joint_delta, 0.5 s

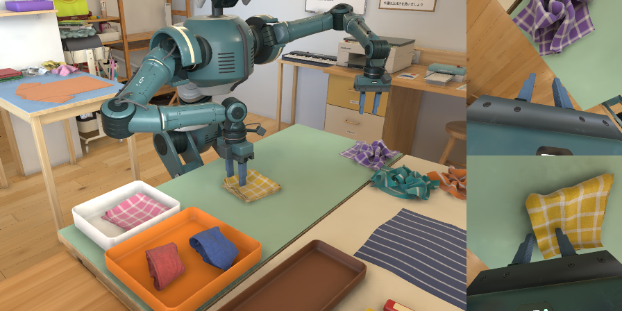R joints 49 63 -68 130 -116 89 -19, 334 -239 14, 5 -1 -100, 99 -13 5, 44. L joints 114 54 -123 100 103 -75 -11, 468 295 119, -1 -1 -100, -77 -63 1, 35. Torso joints 293. Base. Camera 1028 -982 565, -62 66 -42, 73 69 -1

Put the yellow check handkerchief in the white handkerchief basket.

R501495500484514500488497 L500499500499500500500500 B500500500
